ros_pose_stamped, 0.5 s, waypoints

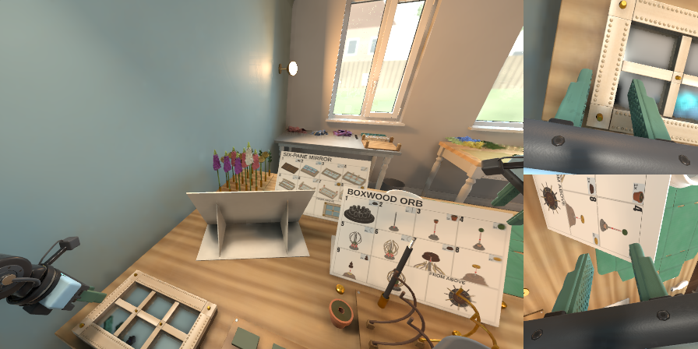R 272 -673 316, 19 -37 -91, 79 -50 37, 38. L 637 242 85, 30 -29 -91, -70 -71 0, 38. Base. Head -24 26. Camera 200 -38 566, 82 -37 -44, -41 -91 0
right_pose: {position: {x: 0.2720, y: -0.6734, z: 0.3159}, orientation: {x: 0.865, y: 0.455, z: 0.000, w: 0.214}}
right_gripper: {position: 0.0378}
left_pose: {position: {x: 0.6366, y: 0.2417, z: 0.0845}, orientation: {x: 0.904, y: -0.372, z: 0.197, w: 0.080}}
left_gripper: {position: 0.0378}
base: {forward: 0.0000, left: 0.0000, turn_left: 0.000}
head: {pan: -0.423, tilt: 0.456}

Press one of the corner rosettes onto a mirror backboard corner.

right_pose: {position: {x: 0.1955, y: -0.7664, z: 0.2986}, orientation: {x: 0.925, y: 0.320, z: 0.001, w: 0.204}}
left_pose: {position: {x: 0.6368, y: 0.2417, z: 0.0852}, orientation: {x: 0.903, y: -0.375, z: 0.196, w: 0.081}}
base: {forward: 0.0006, left: 0.0004, turn_left: 0.000}
head: {pan: -0.416, tilt: 0.456}
